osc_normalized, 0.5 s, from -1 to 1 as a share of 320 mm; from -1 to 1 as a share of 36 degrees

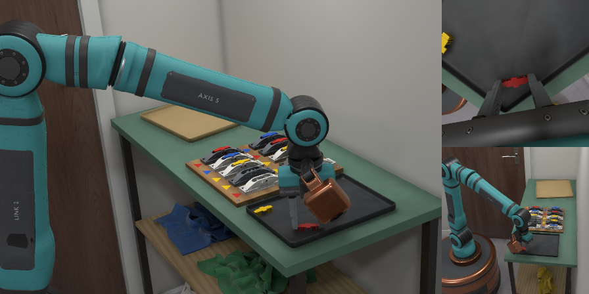R 616 -229 25, 0 0 -100, 88 -47 0, 43. Camera -30 -1305 761, 36 84 -40, 90 -43 -9

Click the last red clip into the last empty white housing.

[0.010, 0.184, 0.166, -0.003, -0.004, 0.267, 0.40]
